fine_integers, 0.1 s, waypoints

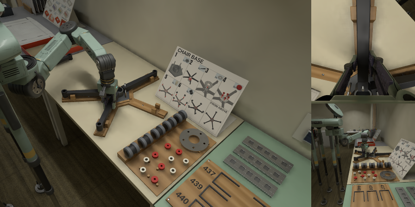R 504 -209 56, 0 0 -100, -58 81 0, 28. Base. Camera 40 -957 828, 55 51 -66, 72 -70 6
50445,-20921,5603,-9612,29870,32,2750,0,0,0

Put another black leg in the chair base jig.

50446,-20921,4703,-9841,29805,83,0,-53,-16,1
